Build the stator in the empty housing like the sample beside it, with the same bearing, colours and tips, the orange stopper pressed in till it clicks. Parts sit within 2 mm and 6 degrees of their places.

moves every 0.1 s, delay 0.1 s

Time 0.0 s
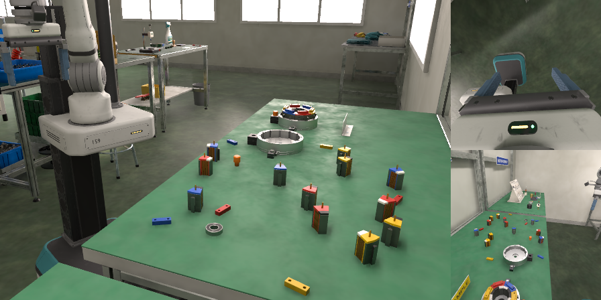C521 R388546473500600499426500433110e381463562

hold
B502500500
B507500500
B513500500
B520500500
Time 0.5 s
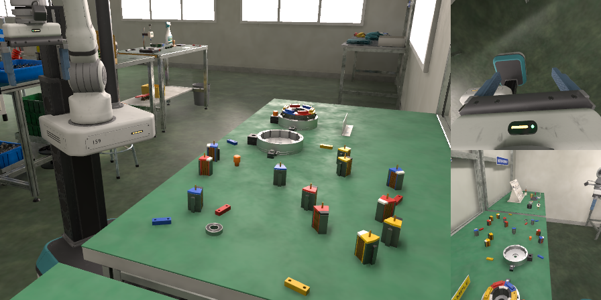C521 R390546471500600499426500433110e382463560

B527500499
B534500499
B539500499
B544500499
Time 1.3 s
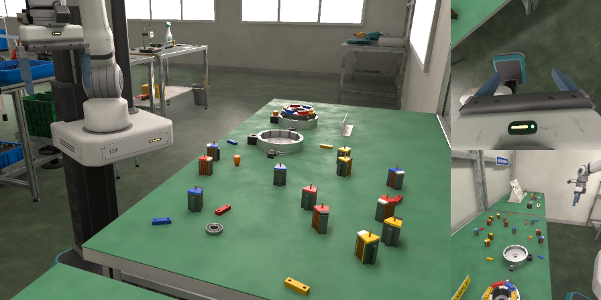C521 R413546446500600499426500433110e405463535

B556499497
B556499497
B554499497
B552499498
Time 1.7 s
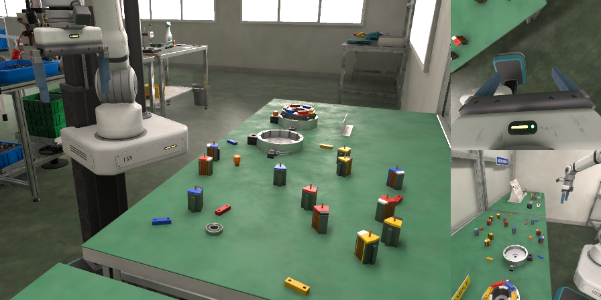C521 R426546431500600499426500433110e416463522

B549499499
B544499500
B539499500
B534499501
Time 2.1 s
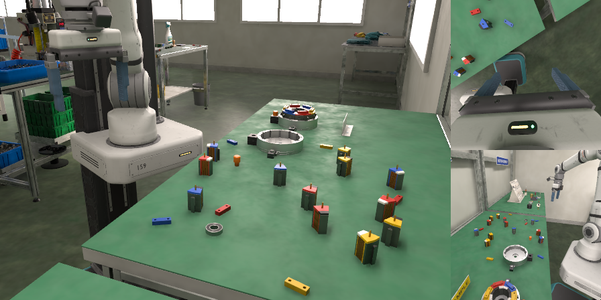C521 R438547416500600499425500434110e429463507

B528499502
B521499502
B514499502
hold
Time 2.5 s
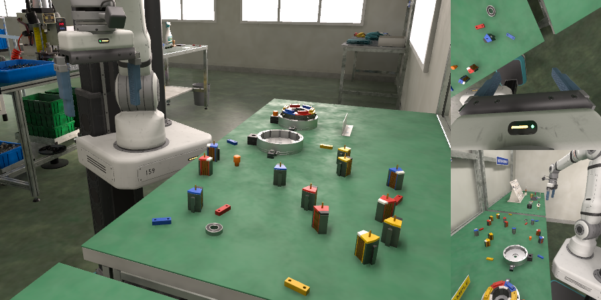C521 R445546408500600499425500434110e438463497

hold
B497500500
B492500500
B490500500
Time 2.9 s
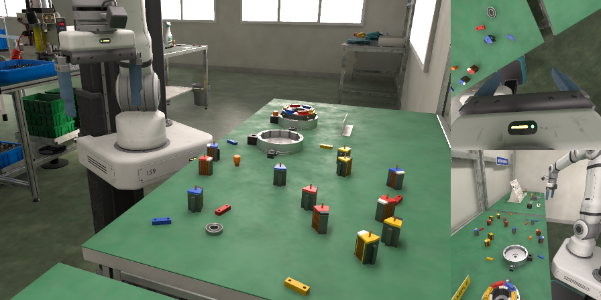C521 R444547409500600499425500434110e437463498

hold
hold
hold
hold
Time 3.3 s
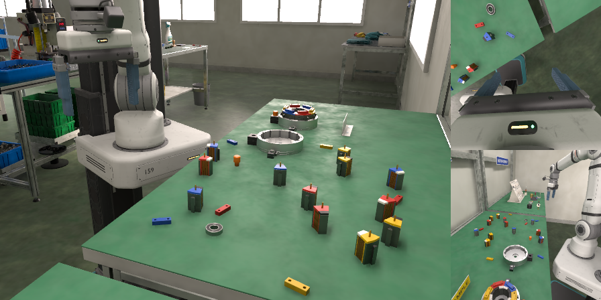C521 R443547410500600499425500434110e436463499

hold
hold
hold
hold
hold
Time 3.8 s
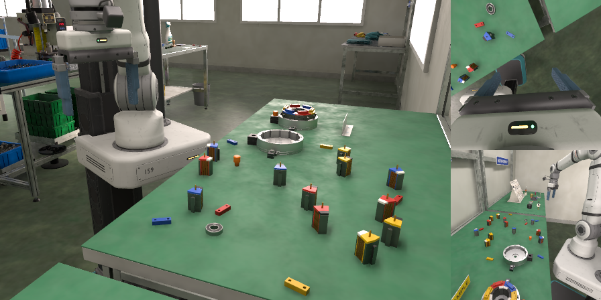C521 R443546410500600499425500434110e436463499

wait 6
B498500500
B496500500
B495500500
B496500500
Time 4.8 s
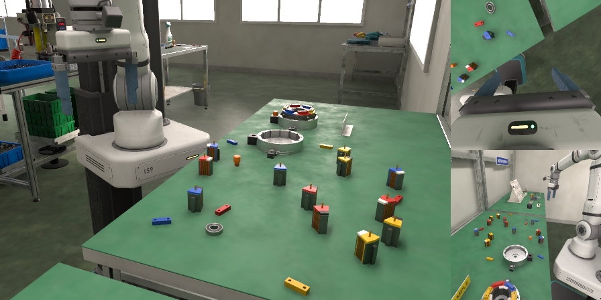C521 R442546411500600499425500434110e435463501

B501500501
B504500510
B504500527
R500500501 B504500548
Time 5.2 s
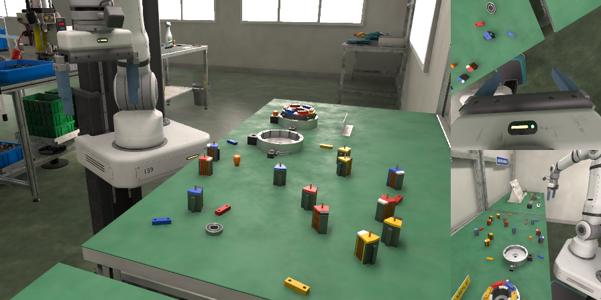C521 R444547411500600499426500433110e436463500

R501499501 B506501567
B507501580
R501500500 B508501584
B507502581
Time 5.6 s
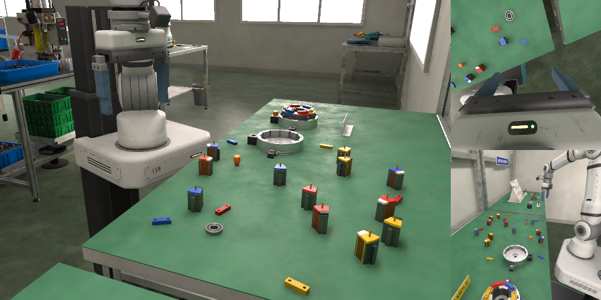C521 R463546413500600499436500423110e442463500

B505502567
B502502545
hold
R500500500
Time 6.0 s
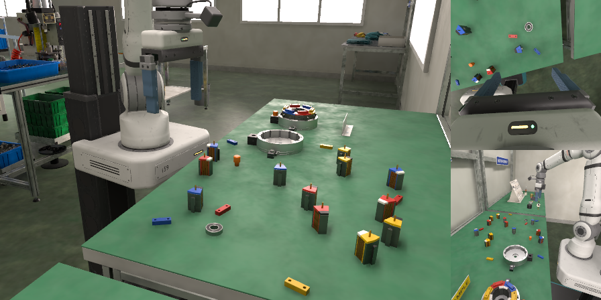C521 R476546416500600499444500417110e446463501

R498500499
hold
hold
hold
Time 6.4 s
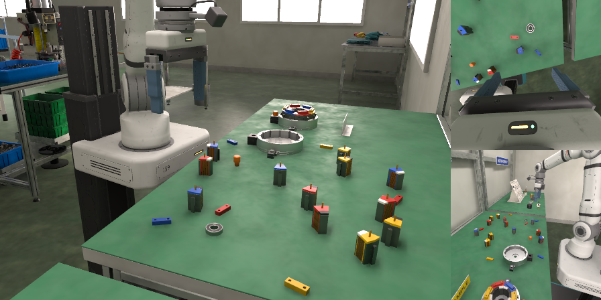C521 R476546416500600499445500416110e446463501

hold
R500501500500500500460 B500500500
R500504500500500500460
R503512497500500500460
R506521494500500500460
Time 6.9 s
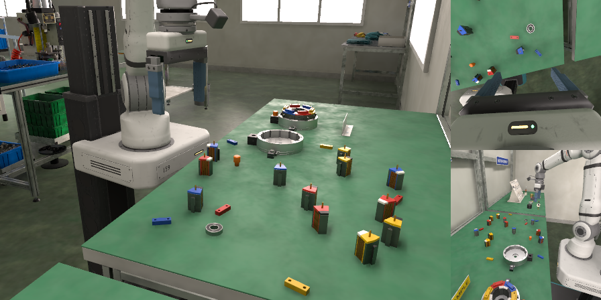C521 R477548416500600499445500416098e447463499

R511532489500501500460
R515541486500501500460
R518548482500501500465
R519550481500502500500
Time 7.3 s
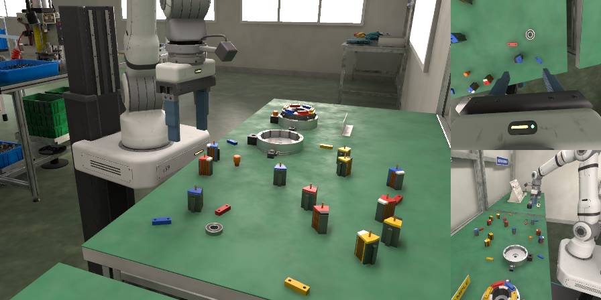C521 R482564410500600500444500417062e452467489

R519551480
R519551480500502500500
R519550481
R517545483
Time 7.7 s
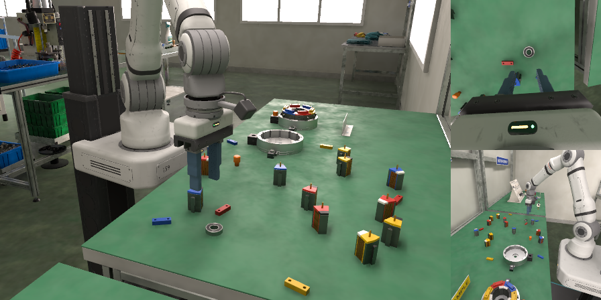C521 R490585402500600500442500419045e460475472

R512536488500501500500
R508526492
R504516496
R502507498
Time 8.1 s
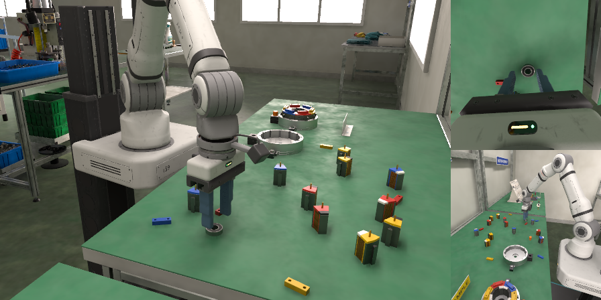C521 R493597398500600501441500419045e464482464

R500502500
hold
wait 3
R498501499499500500500
R496503499
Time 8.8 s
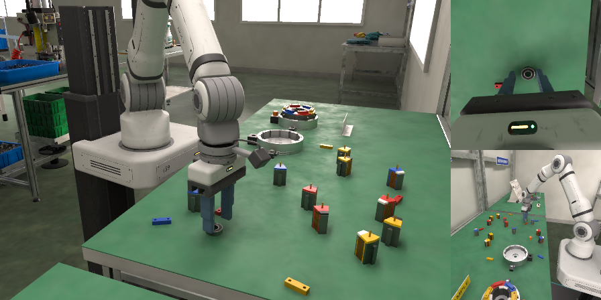C521 R493598398500600500441500419045e464482464

R495505499
R497505500
R498504500
R499502500499500500460
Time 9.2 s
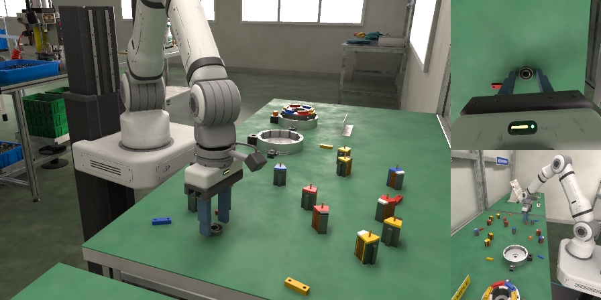C521 R492600397500600500441500419045e464482463

R500501500499500500460
R500500500500500500460
R500499500500500500461
hold
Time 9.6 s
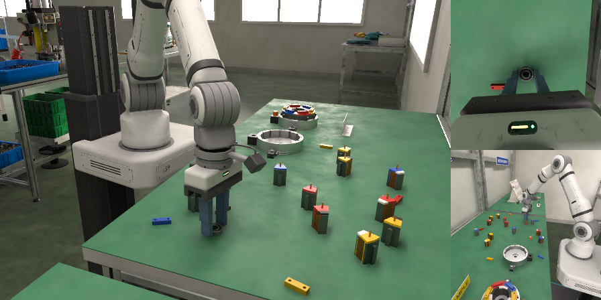C521 R492600397500600499441499419031e464482463

hold
hold
R500496500
R501489502
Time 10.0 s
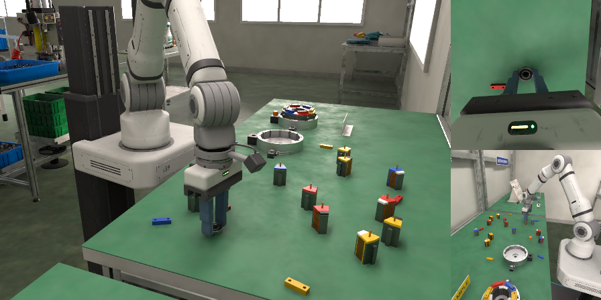C521 R492600397500600499441499419030e464482463

R504475510
R508463520
R514457536
R519461549501499500500
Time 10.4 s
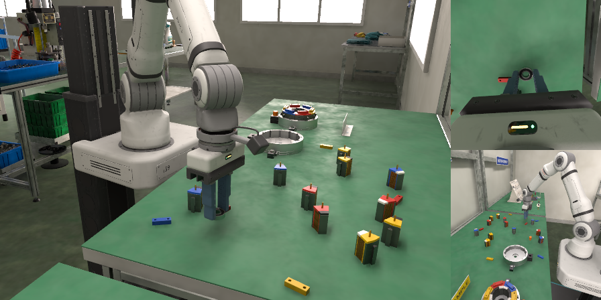C521 R494589403500600498441499419030e462475474

R523473559
R525486562
R525495564
R525499564
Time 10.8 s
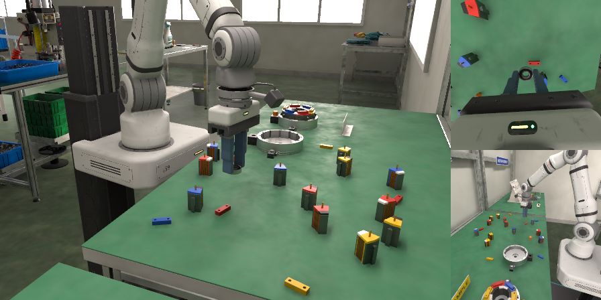C521 R504579426500600499442499419030e461467491

R525500564
R525501564
R526500564501499499500
R526500565
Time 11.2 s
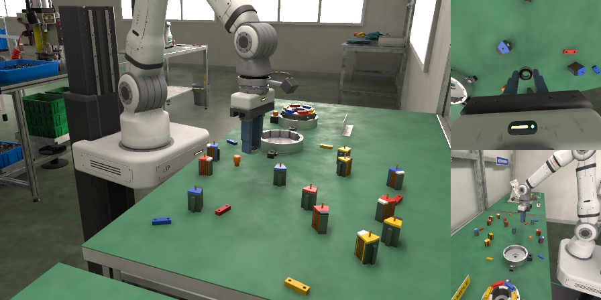C521 R515579452500600499442499419030e460464503

R525500565
R525501564
R526501564500499500500
R526501564
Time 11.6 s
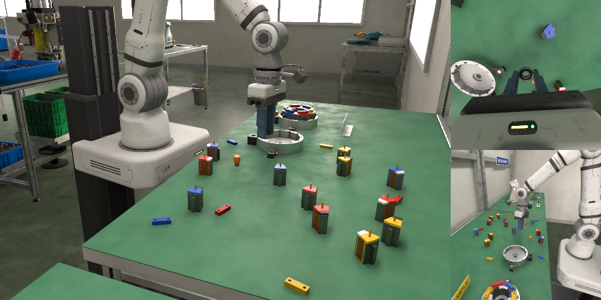C521 R526579478500600499443499418030e460464511

R526503564
R525508561
R521519552
R517529541
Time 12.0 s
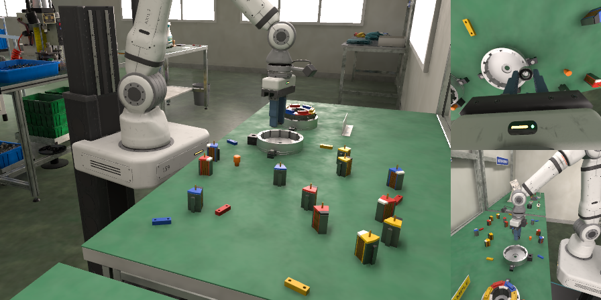C521 R537581503500600498443499418030e467465516

R510535525
R505535512501499500500
R501525504
R500514501
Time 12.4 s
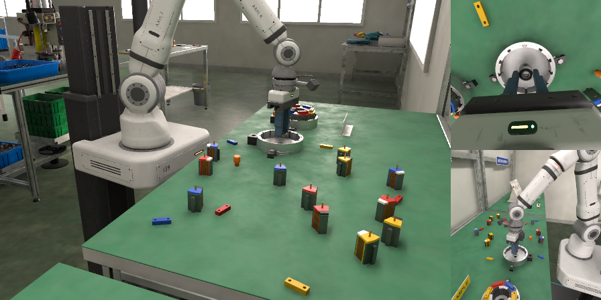C521 R540595512500600499444499417030e478469517

R500505500
hold
hold
hold
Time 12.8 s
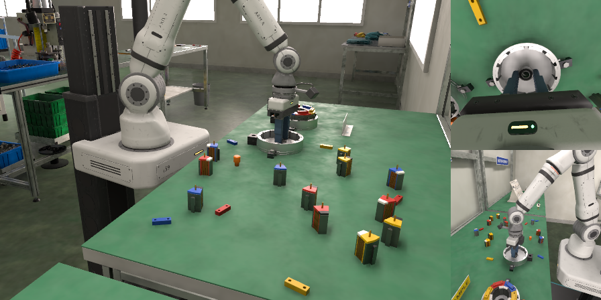C521 R541597512500600500444500417030e479469517

R499500500
R498501501
R496501501501500500500
R497502501
R499504500
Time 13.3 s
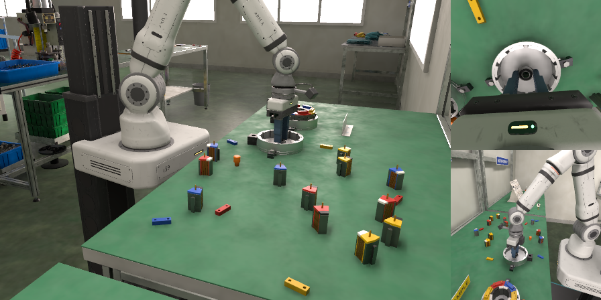C521 R540597512500600500444500417030e479469517

R500505500
R500505500
hold
hold
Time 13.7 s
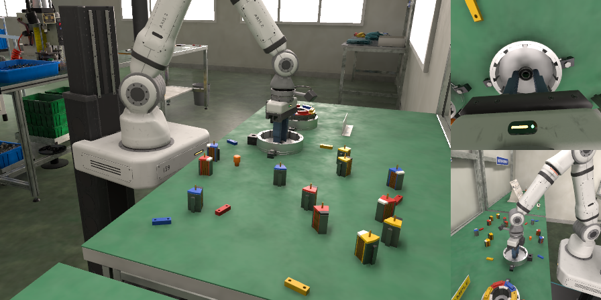C521 R540599512500600500444501417030e480470517

hold
R500500500500500500510
R500500500500500500507
hold
hold
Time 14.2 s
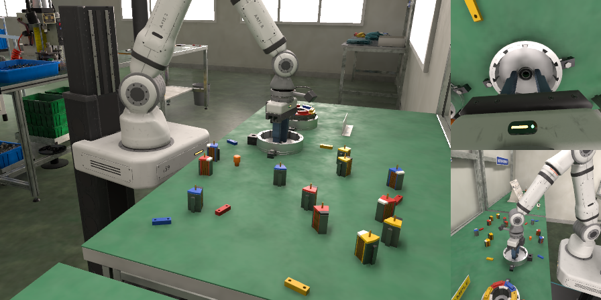C521 R540599512500600500444500417037e480470517

R500498500
R500494500
R501483499
R503469497
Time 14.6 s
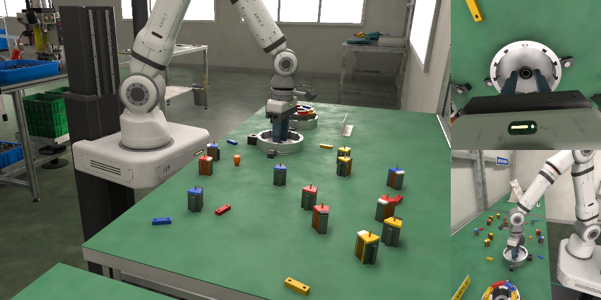C521 R540596512500600500444500417037e478469517

R509461489500497500500
R518463479500493500500
R530473467500489500500
R538486457500486500500
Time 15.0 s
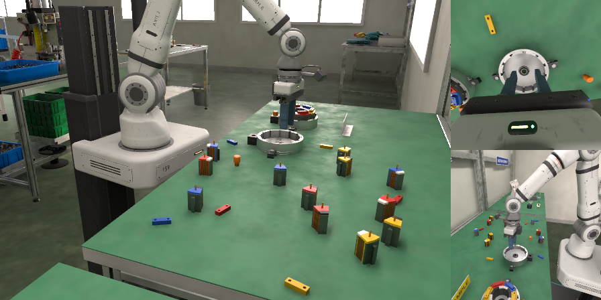C521 R546582504501600500452501413037e473467515

R543495451500484500509
R545500449499483500500
R545501449499483500500
R545503449499483500500
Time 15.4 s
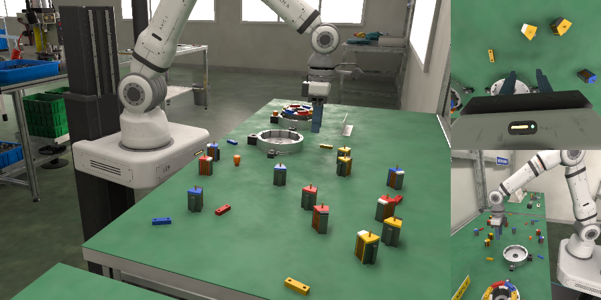C521 R561580486500600500470500405046e484472508

R546504448500483499500
R546506448499483499500
R545508449499483499500
R545509450499483500500
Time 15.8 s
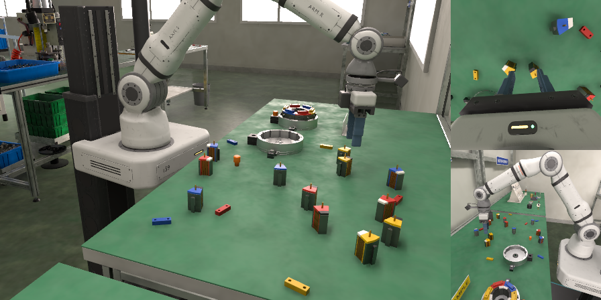C521 R582582462500600500497500400046e503488494

R540508454500485500500
R533508462500488499500
R523505474499492499500
R513503487499495499500
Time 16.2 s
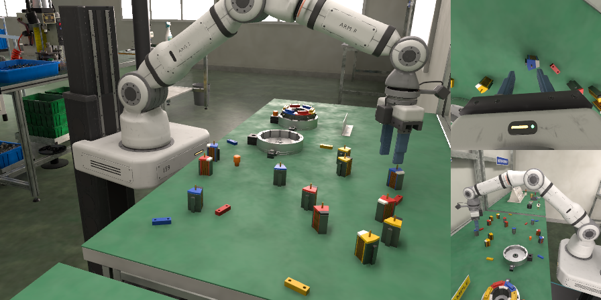C521 R595585445500600500515500401046e514504484

R506501495
hold
hold
hold
R500504500
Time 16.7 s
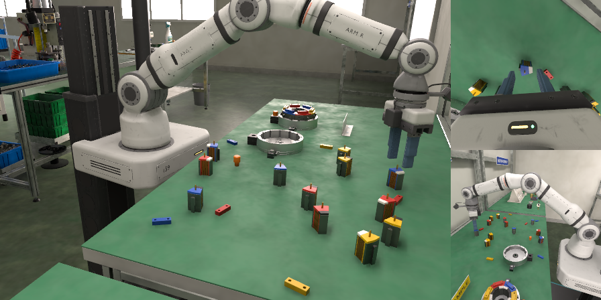C521 R596586444501600499517499401046e515506484

R500508500
R500514501
R499516501
R499516501
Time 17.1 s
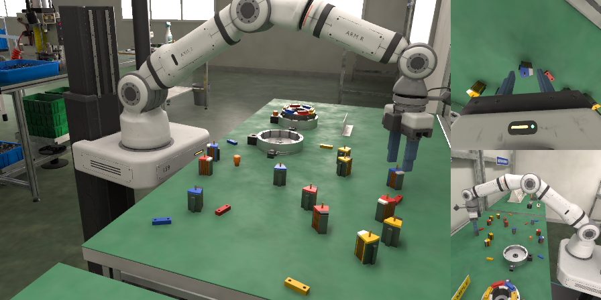C521 R596590444501600499517499401046e516507483

R500512500
R500507500
R500503500500500500460
R500501500500500501460
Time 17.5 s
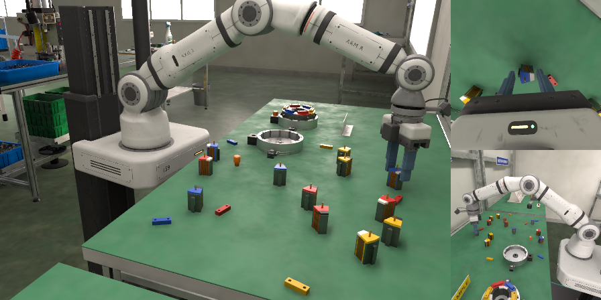C521 R596594444501600499517499401046e516508483

R500500500500500501460
R500500500500500500460
R499499500500500499466
hold
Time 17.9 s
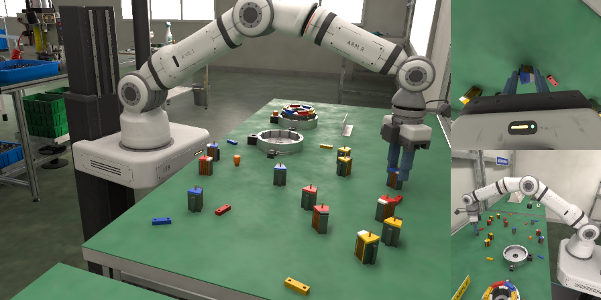C521 R596594444500600499517499401034e516508483

R499499500500499500500
R498495501500498500500
R496489504500496500500
R488474511500488500500
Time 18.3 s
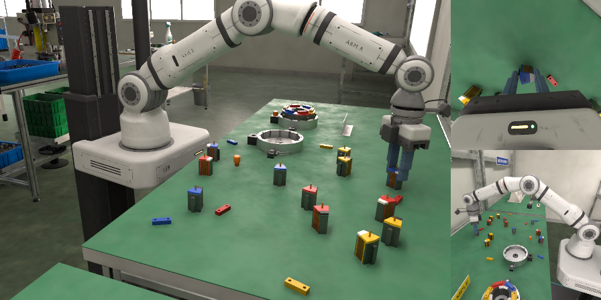C521 R596593444501600500518499402033e515507484

R478462520500478500500
R468456529500468500500
R461460535500461501500
R458473538500457501500
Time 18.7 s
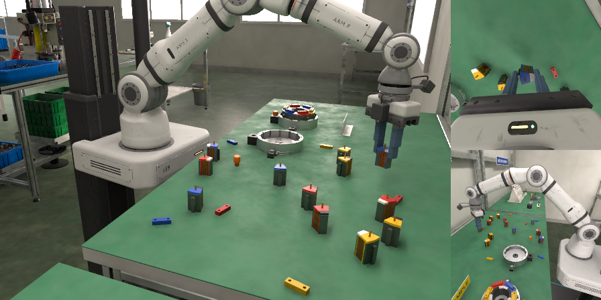C521 R586579453501600499551499414033e503489492

R456486539500455501500
R455495539501455501500
R456498539501455501500
R456499538500455500500
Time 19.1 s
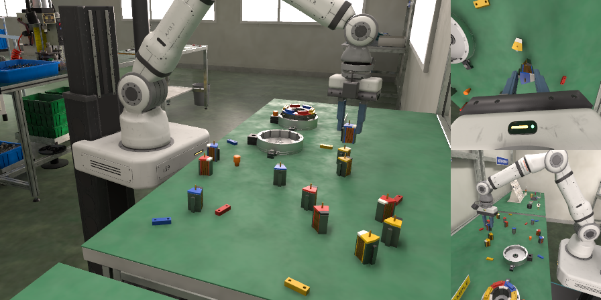C521 R571574468501600499588499453033e492478499

R456499539500455500500
R456501539500456501500
R456505538500456501500
R457512538501456501500
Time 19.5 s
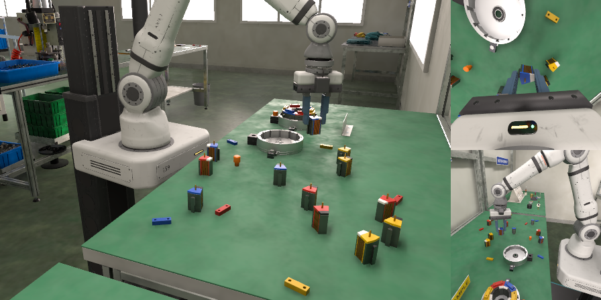C521 R551575486501600499598500522033e473467510

R458517537501457501500
R464520531501463500500
R472519524500471500500
R483514515500482500500
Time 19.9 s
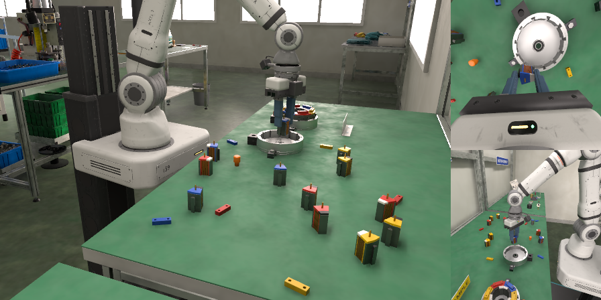C521 R537581499501600499574500567033e466465514

R492508508500491501500
hold
R499500500
hold
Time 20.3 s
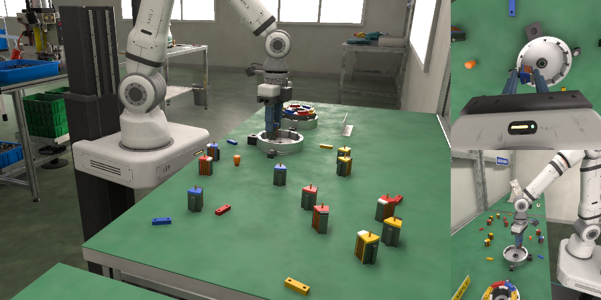C521 R533585503500600499561500579033e465464515

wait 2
R500501500
R500504501500500499500
R500505501
R499505500
